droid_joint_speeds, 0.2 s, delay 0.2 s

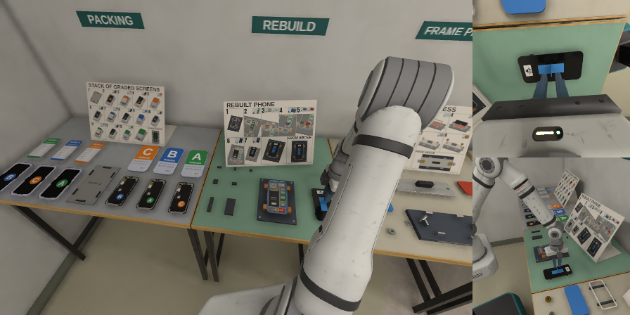R joints 36 34 115 1 32 -113, 446 -278 64, 0 1 -100, -97 25 0, 16. Torso joints 503. Base. Camera 5 138 739, 72 -11 -69, -14 -99 0

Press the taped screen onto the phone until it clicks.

[-0.01, 0.00, -0.01, -0.04, 0.00, 0.04, 0.86, 0.000, 0.000, 0.000, 0.00]
